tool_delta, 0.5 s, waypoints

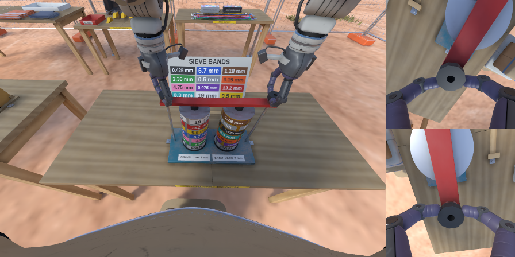R 245 271 320, 0 100 1, 21 -1 98, 28, tips 0 -22 129, 0 23 130. L -94 273 320, -1 100 0, 50 1 -86, 29, tips 0 24 130, 0 -21 129. Base. Camera 548, 0 80 60, 100 -1 0

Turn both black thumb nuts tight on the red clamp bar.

R491499502500500503503t500498500i500502500 L508502500500500503503t500502500i500498500 B500500499
